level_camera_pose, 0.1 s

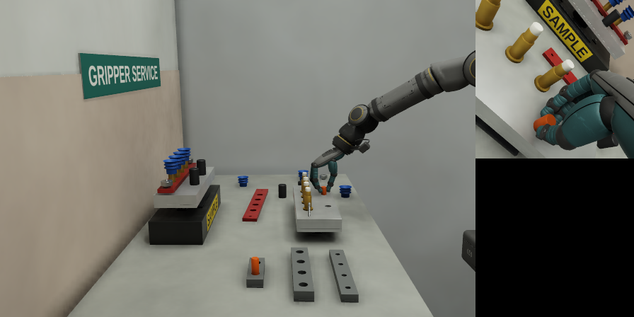R 227 335 1222, 0 100 0, -100 0 9, 7, tips 12 29 105, 20 49 106, 5 47 106. Base. Camera 413, -1 20 98, 100 3 0
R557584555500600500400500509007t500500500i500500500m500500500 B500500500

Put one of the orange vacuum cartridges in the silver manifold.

R557584556500600500400500509000t500508497i499494498m500496498
